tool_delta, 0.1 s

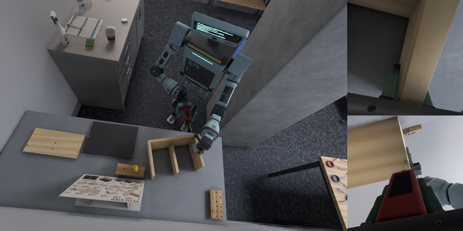R 295 1164 646, 20 0 -98, 98 -1 20, 42. L 355 1188 368, -2 100 6, 98 0 21, 18. Base. Camera 2058, 13 87 48, 99 -15 0

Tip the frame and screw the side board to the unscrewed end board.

R499500503500500500490 L500501498500500500482 B500500500
